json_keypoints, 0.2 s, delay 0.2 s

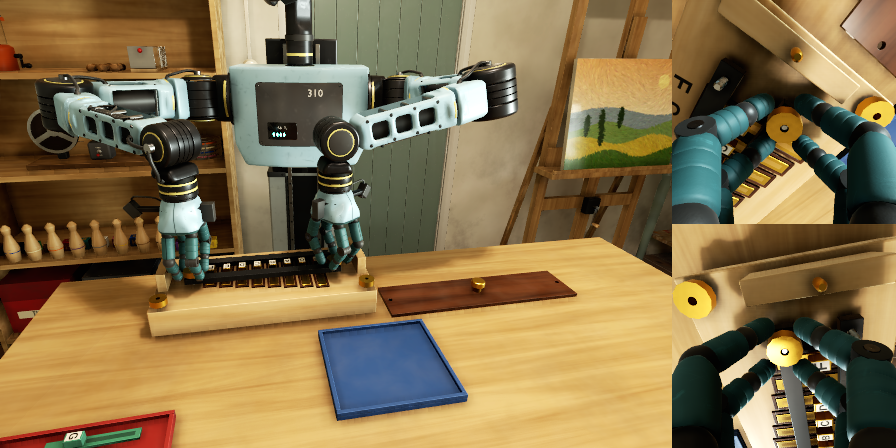R 450 -182 81, 0 0 -100, -100 0 0, 13, tips 18 -14 131, 19 15 131, -19 15 131, -19 -15 131. L 411 70 81, 0 0 -100, 72 70 0, 13, tips 19 15 131, 19 -15 131, -19 -15 131, -19 15 131. Base. Camera 1083 46 442, -92 4 -40, 4 100 1
{"right": {"points": [449.9, -182.4, 201.5, 466.7, -182.1, 81.5, 433.8, -182.0, 81.4], "thumb": [18.5, -14.4, 131.5], "index": [18.6, 14.8, 131.5], "middle": [-18.6, 14.8, 131.2], "ring": [-18.6, -14.9, 131.2]}, "left": {"points": [410.6, 70.7, 200.6, 422.7, 81.9, 80.6, 398.8, 58.7, 80.7], "thumb": [18.6, 14.9, 131.3], "index": [18.6, -14.6, 131.1], "middle": [-18.6, -14.7, 131.2], "ring": [-18.6, 14.7, 131.3]}, "base": [0.0, 0.0, 0.000]}

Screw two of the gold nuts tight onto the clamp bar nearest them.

{"right": {"points": [450.0, -182.6, 200.9, 460.9, -182.6, 80.9, 439.8, -181.9, 80.9], "thumb": [18.5, -8.4, 131.5], "index": [18.6, 8.8, 131.5], "middle": [-18.6, 9.9, 131.2], "ring": [-18.6, -9.9, 131.2]}, "left": {"points": [410.9, 70.4, 200.9, 419.2, 77.7, 80.9, 402.5, 62.5, 80.9], "thumb": [18.6, 8.9, 131.3], "index": [18.6, -9.6, 131.2], "middle": [-18.6, -9.7, 131.2], "ring": [-18.6, 9.7, 131.3]}}
